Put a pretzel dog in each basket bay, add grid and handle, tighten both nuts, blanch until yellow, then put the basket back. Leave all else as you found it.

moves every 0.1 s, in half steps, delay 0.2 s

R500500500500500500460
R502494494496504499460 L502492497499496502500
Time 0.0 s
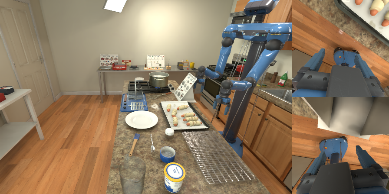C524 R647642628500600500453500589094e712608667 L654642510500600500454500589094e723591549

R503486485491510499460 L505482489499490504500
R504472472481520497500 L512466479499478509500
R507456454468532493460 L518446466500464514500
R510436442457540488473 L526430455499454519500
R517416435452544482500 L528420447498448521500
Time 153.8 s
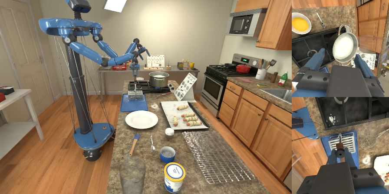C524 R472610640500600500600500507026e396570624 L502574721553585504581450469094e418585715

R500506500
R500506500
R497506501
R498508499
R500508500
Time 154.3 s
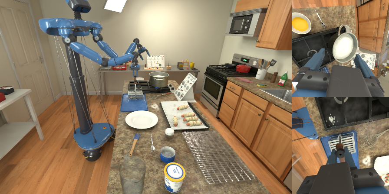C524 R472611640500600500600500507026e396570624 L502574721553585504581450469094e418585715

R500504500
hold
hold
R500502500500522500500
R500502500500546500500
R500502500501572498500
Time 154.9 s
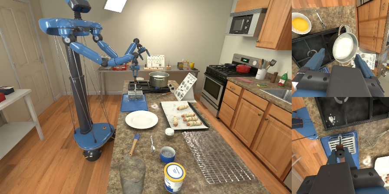C524 R472613640500600500600500507026e395570624 L501574721553585504581450469094e418585715

R501502498500592500500
R501502498500600500500
R501502498500602500500
R501502498500604500500
R501502498500602500500
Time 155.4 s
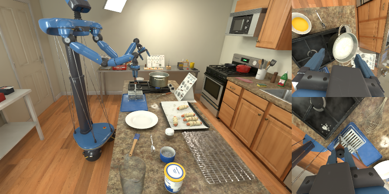C524 R472613640500600500580500441026e395571624 L501574721553584504581450469094e418585715

R501502498500602500500
R501502498500602500500
R501502498500602500500
R501500498500602500500
R501500498500602500500
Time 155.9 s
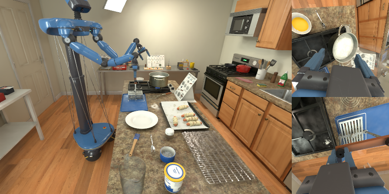C524 R472613640500600500495500400026e395571624 L501574721553584504581450469094e418585715

R501500498500602500500
R499500497500602500500
R499500497500602500500
R499500497500602500500
R499500497500602500500
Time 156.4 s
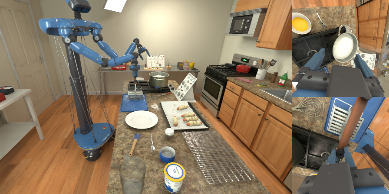C524 R472613640500600500415500448026e395571624 L502574721553585504581450469094e419585715

R499500497500602500500
R499500497500602500500
R499500497500602500500
R499500497500598500500
R499500497500580500500
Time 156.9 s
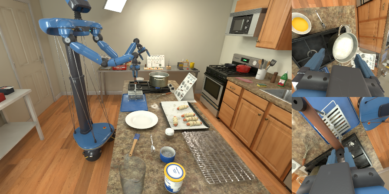C524 R472613640500600500409500542025e395571624 L502574721553585504581450469094e419585715

R499500497500556500510
R498500499500530500500
hold
hold
hold
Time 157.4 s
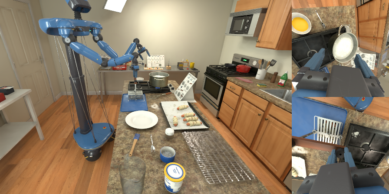C524 R472613640500600500453500588025e395571624 L502574721553585504581450469094e418585715

hold
R498500499500498500500
R498500499500486500500
R498498499500466500500
R498498499500434500500
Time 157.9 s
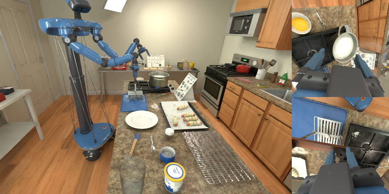C524 R472613640500600500453500588035e395571624 L502574721553585504581450469094e418585715

R498500499500406500500
R500500500500396500500
R500498500500394500500
R499498502500394500500
R499500502500394500500
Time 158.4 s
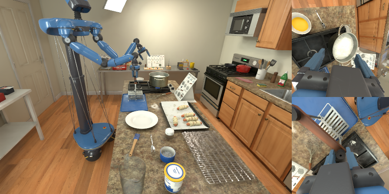C524 R471613640500600500408500539035e395571623 L502574721553585504581450469094e418585715

R500500500500392500500
R498498499500392500500
R498498499500394500500
R500500500500394500500
R500500500500394500500
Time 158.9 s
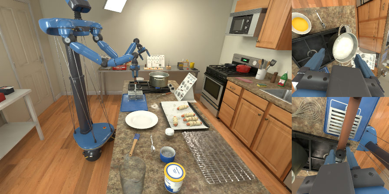C524 R471613640500600500420500441035e395571623 L502574721553585504581450469094e418585715

R500498500500394500500
R500500500500394500500
R499500502498392499500
R497500501498392499500
R498498499500394500500
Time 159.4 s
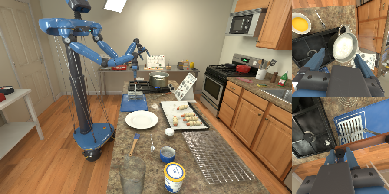C524 R472613640500600501509501400035e395571623 L502574721553585504581450469094e418585715

R500498500500394500500
R500500500500392500500
R500500500500394500500
R500498500500394500500
R498498499500394500500
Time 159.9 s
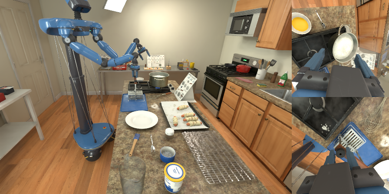C524 R471613640500600500590500457035e395571623 L502574721553585504581450469094e418585715

R498500499500394500500
R500500500498394499500
R499500502498392499500
R499500502500392500500
R498500499500396500500
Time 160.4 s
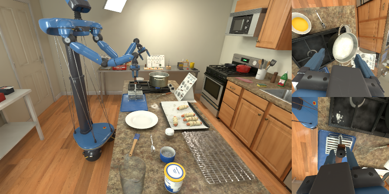C524 R472613640500600500584500554035e395571623 L502574721553585504581450469094e418585715

R498498499500412500500
R500498500500434500500
R500498500500462500500
hold
hold
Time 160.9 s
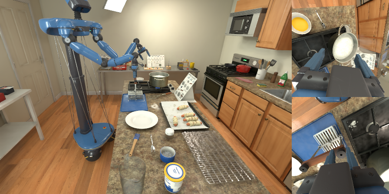C524 R471613640500600500511500599035e395571624 L502574721553585504581450469094e418585715

R500500500500502500480
hold
hold
hold
hold
hold
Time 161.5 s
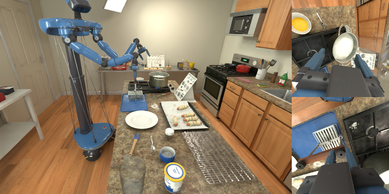C524 R472613640500600500506500600027e395571624 L502574721553585504581450469094e418585715

hold
hold
R498500499500522500500
R498500499500548500500
R498500499500576500500
R498500499500596500500
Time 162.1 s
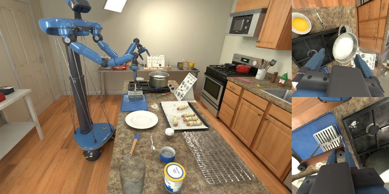C524 R472613640500600500518500598026e395571624 L502574721553585504581450469094e418585715

R498500499500604500500
R498498499501606498500
R498498499501606498500
R498500499500606500500
R498500499500606500500
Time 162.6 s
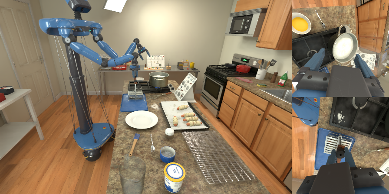C524 R472613640500600500590500544026e395571623 L502574721553585504581450469094e418585715

R498498499500608500500
R498498499500608500500
R499498497500606500500
R498498499500606500500
R498498499500606500500
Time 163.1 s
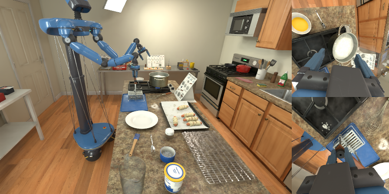C524 R472613640500600500584500446026e395571624 L502574721553585504581450469094e418585715

R498498499500606500500
R498498499500606500500
R498498499500606500500
R498498499500606500500
R498498499500606500500
